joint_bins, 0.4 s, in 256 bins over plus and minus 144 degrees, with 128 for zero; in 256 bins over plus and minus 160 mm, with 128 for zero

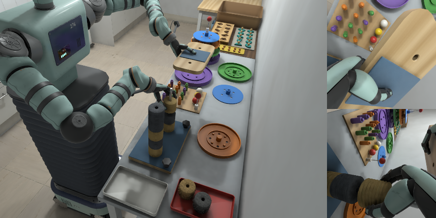R joints 60 27 -67 106 40 -75 26, 486 47 168, 62 -17 -76, 26 96 0, 48, tips 13 9 104, 17 70 105, 3 70 105. L joints 58 81 -61 129 51 -64 -90, 525 259 295, 99 -16 0, 0 0 100, 15, tips 12 -26 104, 17 -53 106, 3 -54 105. Torso joints 315. Base. Camera 672 -655 787, -21 71 -67, 95 32 4

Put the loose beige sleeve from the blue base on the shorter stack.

127 128 127 127 125 130 128 104 128 128 128 128 128 128 128 128 128 128 128 128 128 128 128 128 0 128 128 128 128 128 128 128 128 128 128 128 128 128
